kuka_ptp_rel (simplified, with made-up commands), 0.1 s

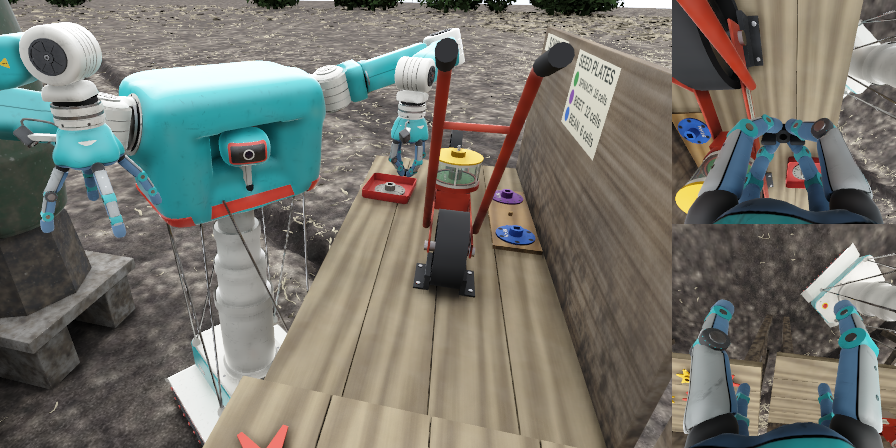R joints 91 99 -59 129 119 -98 -35, 318 -347 1017, 1 0 -100, 0 100 0, 126, tips 0 -73 123, 72 0 123, 0 72 123, -72 0 123. L joints 96 86 -76 135 -72 84 -32, 335 282 937, 0 0 -100, -17 -98 0, 13, tips 0 11 122, 12 0 122, 0 -15 123, -14 0 123. Torso joints 341. Base. Camera 965 -440 1302, -68 56 -47, 63 78 1

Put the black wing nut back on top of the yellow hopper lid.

R: PTP_REL {A1 -0.03, A2 0.03, A3 -0.01, A4 -0.02, A5 -0.02, A6 0.02, A7 -0.06}
L: PTP_REL {A1 0.39, A2 2.68, A3 1.06, A4 -2.41, A5 1.90, A6 2.33, A7 -4.29}
L: GRIP(0.0)
